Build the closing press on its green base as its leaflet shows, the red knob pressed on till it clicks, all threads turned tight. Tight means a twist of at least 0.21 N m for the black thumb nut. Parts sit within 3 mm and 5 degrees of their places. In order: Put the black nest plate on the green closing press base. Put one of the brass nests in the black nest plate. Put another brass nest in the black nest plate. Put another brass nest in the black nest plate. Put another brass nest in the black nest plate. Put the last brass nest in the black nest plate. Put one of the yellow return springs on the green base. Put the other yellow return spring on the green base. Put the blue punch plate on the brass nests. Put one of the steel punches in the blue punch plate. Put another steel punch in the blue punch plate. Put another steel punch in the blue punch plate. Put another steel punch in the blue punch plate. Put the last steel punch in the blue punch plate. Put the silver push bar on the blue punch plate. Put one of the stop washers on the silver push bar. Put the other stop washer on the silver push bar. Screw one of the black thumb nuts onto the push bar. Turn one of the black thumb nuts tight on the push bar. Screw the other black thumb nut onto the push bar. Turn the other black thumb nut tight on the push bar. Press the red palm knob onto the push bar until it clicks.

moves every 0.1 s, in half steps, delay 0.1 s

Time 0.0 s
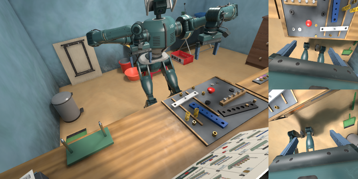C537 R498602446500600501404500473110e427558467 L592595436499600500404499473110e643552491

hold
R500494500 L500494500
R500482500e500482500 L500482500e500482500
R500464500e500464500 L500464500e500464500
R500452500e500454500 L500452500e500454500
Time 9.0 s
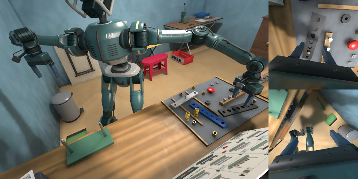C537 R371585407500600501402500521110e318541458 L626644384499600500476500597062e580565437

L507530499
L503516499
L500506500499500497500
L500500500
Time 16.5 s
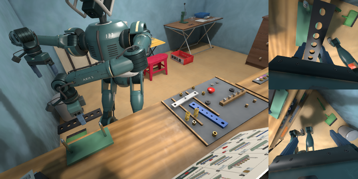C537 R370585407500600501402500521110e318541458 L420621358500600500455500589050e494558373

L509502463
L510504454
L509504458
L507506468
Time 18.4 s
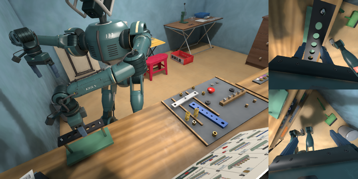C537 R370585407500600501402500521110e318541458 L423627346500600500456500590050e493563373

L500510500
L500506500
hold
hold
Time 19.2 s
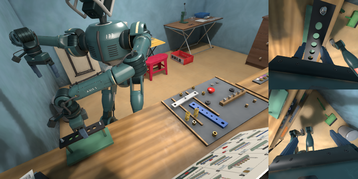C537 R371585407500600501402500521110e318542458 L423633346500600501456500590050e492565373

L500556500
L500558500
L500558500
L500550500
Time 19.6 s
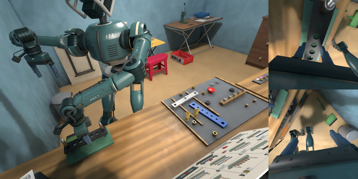C537 R370585407500600501402500521110e318542458 L423645346500600501456499590050e490573374

L500538500
L500526500e495508502
L500518500
L500508500
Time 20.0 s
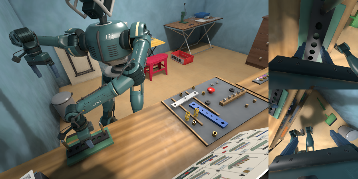C537 R370585407500600501402500521110e318542458 L423652346500600500456500590050e489575374

hold
hold
L500500500500500500500
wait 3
L500500500500500500510
L500500500500500500509
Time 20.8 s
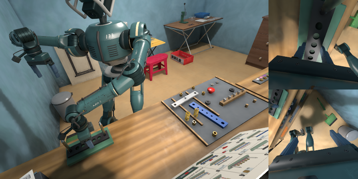C537 R370585407500600501402500521110e318542458 L423652346500600501456499590055e489576374

hold
hold
L500494500
L502476501499500497500
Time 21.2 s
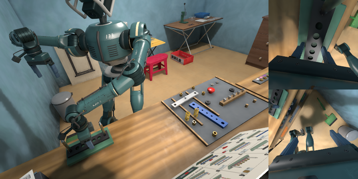C537 R370585407500600501402500521110e318542458 L423652346500600501456499590059e489575374

L502452501498502499500
L500426500499504502500
L504406500498506504500
L515396500498508504500e538440492
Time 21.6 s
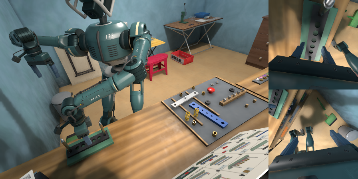C537 R370585407500600501402500521110e318542458 L423637346499600499458500591059e493568373

L535402504498510506467e557442493
L560420508500510506500e581456497
L584444511500510504500e601472503
L599470513500510504500e610484511
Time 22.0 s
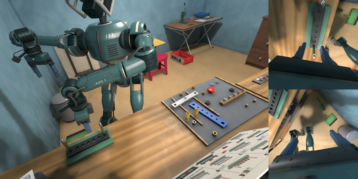C537 R370585407500600501402500521110e318542458 L438619348494600498466500594035e510558372

L605492513498508504500e615494520
L609506515500508504500e611500529
L609508513500508504500
L609510513500508504500
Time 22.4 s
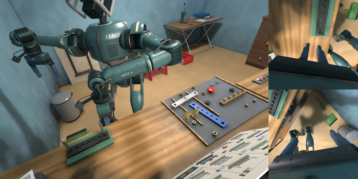C537 R370585407500600501402500521110e318543458 L461619351490599497472500596026e533558378

L611508514498508504500
L609510515499506502500
L609510515501506503500
L609508513500508504500e581504571
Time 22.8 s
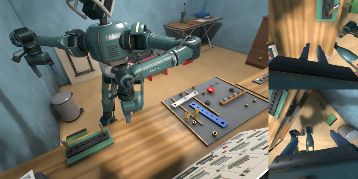C537 R370585407500600501402500521110e318542458 L481621353488599496476501597026e554560391

L611508514500508504500
L609508515500508504500
L609510515500508504500
L609508515498508504500
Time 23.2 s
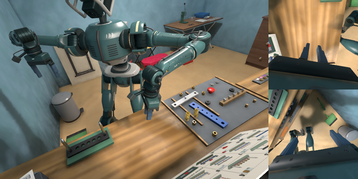C537 R370585407500600501402500521110e318541458 L507623356483599497483501598026e569562408

L609508515498506504500
L609508513500506504500
L609508513500508504500
L609508515500508504500
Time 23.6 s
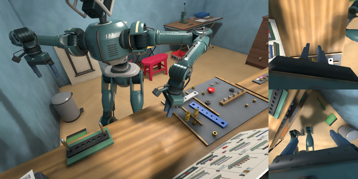C537 R370585407500600501402500521110e318541458 L528624359480598497487501599026e577562425

L607512514498508504500
L605522513500508504500e512506548
L597534512500510504500e506508533
L582550512500510504500e501506518
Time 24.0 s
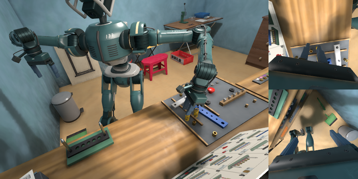C537 R371585407500600501402500521110e318542458 L552630362476597498494501600026e580563436

L561560510498508504500e500500504
L536562506499506502500e497500492
L518556503499504502500e495502487
L506542500e495504487
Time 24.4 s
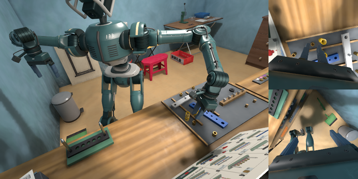C537 R370585407500600501402500521110e318542458 L559643363473596499498501600026e580563435

L502528501500502500500e498504490
L500512500
hold
L500500500
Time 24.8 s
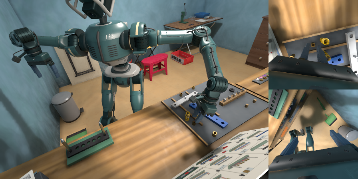C537 R370585407500600501402500521110e318542458 L559645363473596499499501600026e579564434

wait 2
L498518499
L496534500
L497538501
L500530500
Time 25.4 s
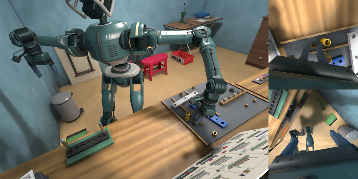C537 R371585407500600501402500521110e318542458 L559650363473596499499501600026e579564431

L500518500
hold
hold
L500500500500500500483
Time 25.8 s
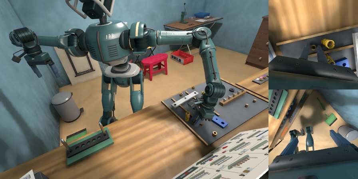C537 R370585407500600501402500521110e318542458 L559653363473596499499501600026e579565430

hold
hold
hold
hold
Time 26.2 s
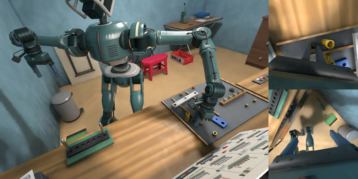C537 R370585407500600501402500521110e318542458 L559653363473596499499501600017e578565430

hold
L500478500500498500500
L498454499
L492428499500496500500
L480410496500494500500
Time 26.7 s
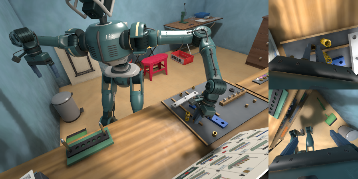C537 R371585407500600501402500521110e318542458 L558644363474596498497501600017e579564434

L458408491500490500500
L434418488500490500500
L413446485500490500500
L397468483502492501500
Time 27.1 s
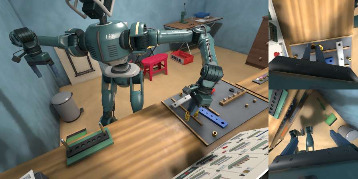C537 R370585407500600501402500521110e318542458 L546627361474597496490501599017e580563435

L388486482502492501500
L387498481500492500500
Re500500500 L387502481500492500500e478496434
L388502482499492502500
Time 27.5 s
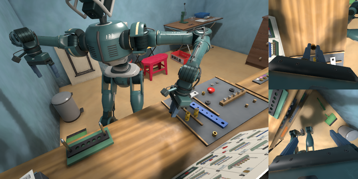C537 R371585407500600501402500521110e318542458 L522626357475597496484500599017e576563422

L387498479497492501500
L388502484500492500500
L388502482500494500500
L388502482500494500500
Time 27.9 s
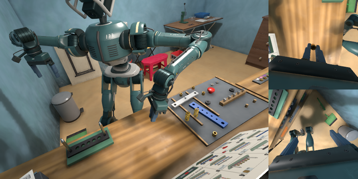C537 R371585407500600501402500521110e318542458 L498626353475597494479501598017e568563406

L387500481500492500500e436496419
L389502480500492500500e429490427
L388502482499492502500
L387500481499492502500
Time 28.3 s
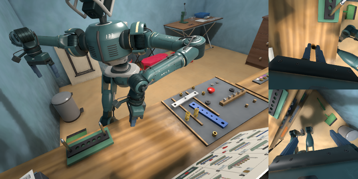C537 R370585407500600501402500521110e318542458 L470627349475597493473500596017e552562389

L390500483498492499500
L388500482498492499500
L389500480499494502500e403500453
L388502482499494502500e397496461
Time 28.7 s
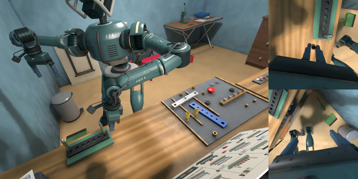C537 R370585407500600501402500521110e318542458 L449627345476597492468500595017e532562377

L388502482500492500500
L388502482498492499500
L389506480497492501500
L393518481499492502500
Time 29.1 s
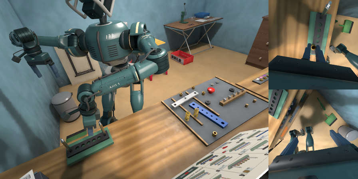C537 R370585407500600501402500521110e318542458 L425628341476597490463500593017e509564372

L407536483500492500500e399520503
L426552486498492499500
L452560491497492501500
L474562494499494502500
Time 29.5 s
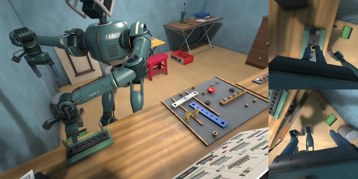C537 R370585407500600501402500521110e318542458 L409637339477597489457500590017e490570373

L491550496499496502500
L499536497
L502518501
L502506501
